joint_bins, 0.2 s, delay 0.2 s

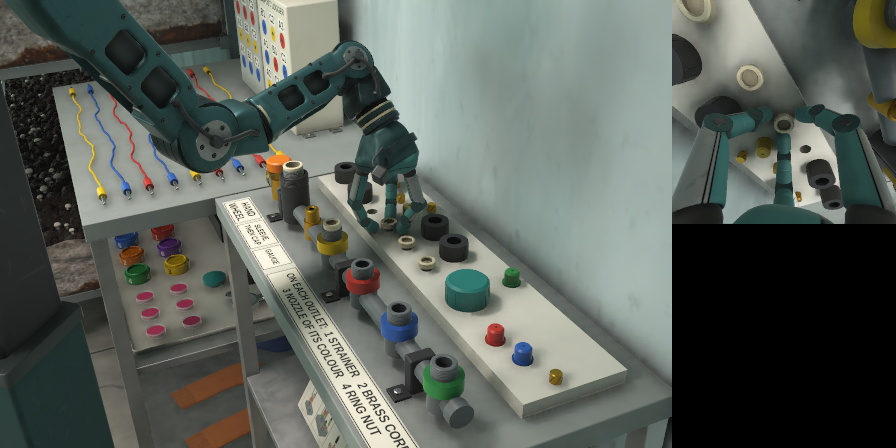R joints 30 26 75 -40 -93 -104, 440 -288 897, 0 0 -100, 36 93 0, 33, tips 0 -25 152, 21 12 152, -21 12 152. Torso joints 766. Base. Camera -560 -566 1468, 82 30 -48, 32 -95 -5

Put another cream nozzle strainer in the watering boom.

128 128 128 128 128 128 42 128 129 128 128 128 128 128 128 128 128 128 128 128
